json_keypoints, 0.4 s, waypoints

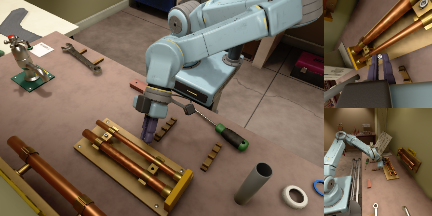R 549 199 82, 64 20 -74, -28 -84 -46, 9. Camera 783 394 530, -55 -37 -75, -59 81 3
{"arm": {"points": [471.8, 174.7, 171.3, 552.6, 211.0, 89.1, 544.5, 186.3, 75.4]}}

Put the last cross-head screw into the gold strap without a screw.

{"arm": {"points": [482.5, 202.1, 170.3, 565.8, 232.1, 88.7, 564.5, 213.1, 82.8]}}
